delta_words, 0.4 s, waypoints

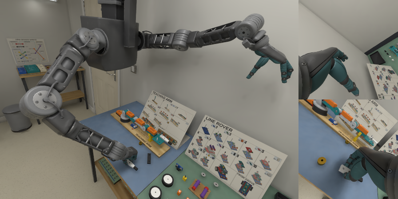R -53 714 535, -1 100 0, 63 0 78, 17, tips 15 29 125, 24 62 126, 7 62 125, -10 41 61. L 508 139 544, 25 96 14, -84 14 53, 96, tips 15 12 123, 21 -106 124, 4 -106 125, -13 -107 122. Base. Camera 1591, 5 47 88, 100 -10 0

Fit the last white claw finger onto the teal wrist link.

R right 51 up 54 away 32 cw 3 tipleft 1 close 14t501513497i499493498m500494498r500501496 L right 0t500500500i500500500m500500500 B500500500
